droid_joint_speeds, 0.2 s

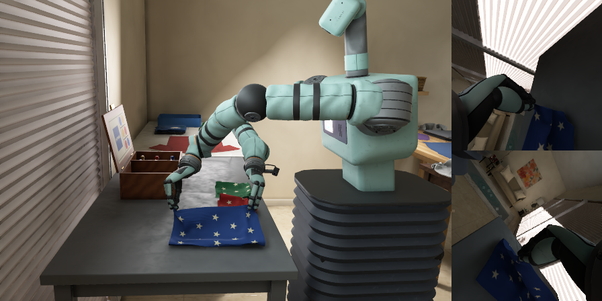R joints 76 41 -94 121 18 -29 56, 349 75 84, 21 35 -91, 1 93 36, 0, tips 11 34 105, 17 39 104, 2 38 105. L joints 104 10 -115 62 110 -112 158, 574 70 88, 0 36 -93, -67 -70 -26, 0, tips 12 -37 104, 18 -42 106, 4 -37 105. Torso joints 216. Base. Camera 520 1014 478, -9 -97 -24, -100 8 3

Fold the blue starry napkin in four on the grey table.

[-0.04, 0.02, 0.00, -0.01, -0.04, 0.05, -0.02, 1.00, 0.000, 0.000, 0.000, 0.000, 0.000, 0.000, 0.000, 0.000, 0.000, -0.01, -0.02, 0.00, -0.04, 0.00, 0.00, -0.01, 1.00, 0.000, 0.000, 0.000, 0.000, 0.000, 0.000, 0.000, 0.000, 0.000, 0.000, 0.000, 0.000, 0.00]
